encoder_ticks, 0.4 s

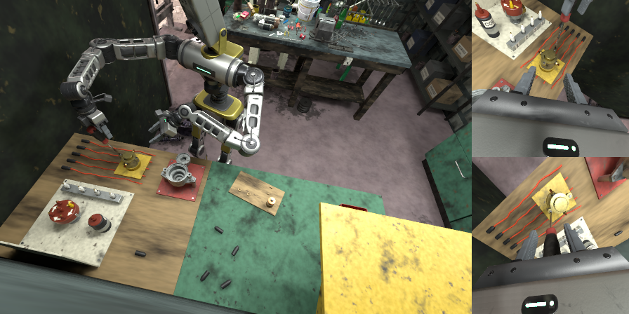R joints 98 39 -92 72 -78 90 -141, 545 -221 235, 2 15 -99, 9 98 15, 52. L joints 64 26 -71 120 -141 66 42, 443 -60 217, 53 -58 -61, -74 -67 0, 56. Torso joints 475. Base. Camera 835 490 996, -52 -19 -83, -47 88 9
3167,2490,1002,2871,1158,3067,447,52,2779,2349,1242,3417,449,2803,2524,56,475,0,0,2048

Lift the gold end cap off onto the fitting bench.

3150,2400,1008,2660,1205,3147,326,52,2780,2348,1241,3417,449,2804,2524,56,475,0,0,2048
